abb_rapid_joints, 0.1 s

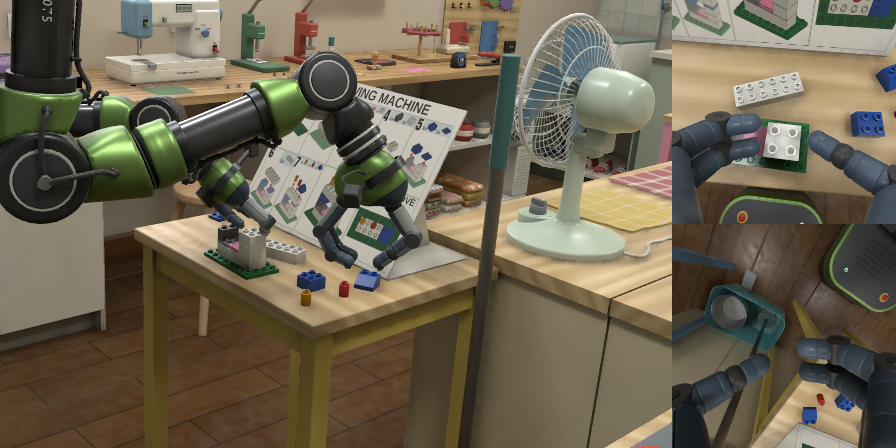R joints 16 -12 123 157 79 36, 400 -358 907, -1 1 -100, -59 81 1, 22, tips 0 -20 130, 12 19 130, -12 19 130. L joints -40 -11 104 9 -44 112, 465 -33 852, 64 8 -76, 4 -100 -8, 38, tips 0 28 129, 12 -27 131, -12 -27 131. Torso joints 678. Base. Camera -342 -1149 1323, 62 72 -32, 77 -64 6
T_ROB_R: MoveAbsJ [16.2,-12.3,123.1,156.5,78.7,35.8], vmax, fine, tool0;
T_ROB_R: g_MoveTo 21.8;
T_ROB_R: Set_thumb [0.0,-19.9,129.7];
T_ROB_R: Set_index [11.5,19.0,130.5];
T_ROB_R: Set_middle [-11.5,19.1,130.4];
T_ROB_L: MoveAbsJ [-40.2,-10.6,104.3,8.9,-43.6,112.1], vmax, fine, tool0;
T_ROB_L: g_MoveTo 37.6;
T_ROB_L: Set_thumb [0.0,27.9,129.4];
T_ROB_L: Set_index [11.5,-26.7,130.6];
T_ROB_L: Set_middle [-11.5,-26.7,130.5];
Set_torso [677.9];
Set_base [0.0,0.0,0.0];

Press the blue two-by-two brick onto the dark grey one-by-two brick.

T_ROB_R: MoveAbsJ [16.3,-12.3,123.1,156.5,78.7,35.8], vmax, fine, tool0;
T_ROB_R: Set_thumb [0.0,-20.1,129.8];
T_ROB_R: Set_index [11.5,19.3,130.6];
T_ROB_R: Set_middle [-11.5,19.3,130.6];
T_ROB_L: MoveAbsJ [-42.7,-7.4,103.7,5.7,-44.6,116.6], vmax, fine, tool0;
T_ROB_L: g_MoveTo 41.8;
T_ROB_L: Set_thumb [0.0,30.3,129.8];
T_ROB_L: Set_index [11.5,-28.6,130.6];
T_ROB_L: Set_middle [-11.5,-28.7,130.5];
Set_base [0.2,0.1,0.0];
